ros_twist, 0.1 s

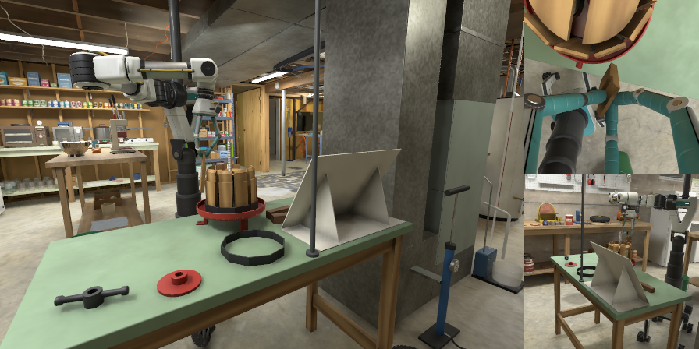R 389 -306 248, -9 -5 -99, -69 -71 10, 3, tips 0 -13 198, 5 2 197, -4 3 197. Base. Camera 1053 -1045 342, -47 86 -18, 88 48 -1

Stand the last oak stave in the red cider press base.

twist: {linear: {x: 0.156, y: 0.214, z: 0.025}, angular: {x: 0.10, y: 0.15, z: 0.89}}
gripper: {position: 0.014}
thumb: {thumb_x: 0.000, thumb_y: 0.000, thumb_z: 0.000}
index: {index_x: 0.011, index_y: 0.006, index_z: 0.003}
middle: {middle_x: -0.011, middle_y: -0.004, middle_z: 0.003}
cmd_vel: {linear: {x: 0.000, y: 0.000}, angular: {z: 0.00}}
